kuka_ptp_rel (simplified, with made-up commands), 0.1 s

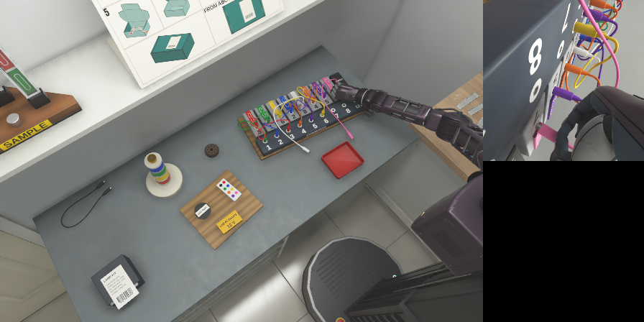R joints 42 34 -57 57 44 2 -59, 683 -242 76, 84 -34 -42, 40 91 7, 0, tips 15 33 90, 16 40 91, 5 37 55, -8 34 49, -18 34 44. Torso joints 846. Base. Camera 174 565 1261, 35 -23 -91, -58 -82 -2

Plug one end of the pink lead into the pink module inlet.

PTP_REL {A1 0.27, A2 -0.10, A3 -0.73, A4 -0.64, A5 0.12, A6 0.59, A7 0.33}
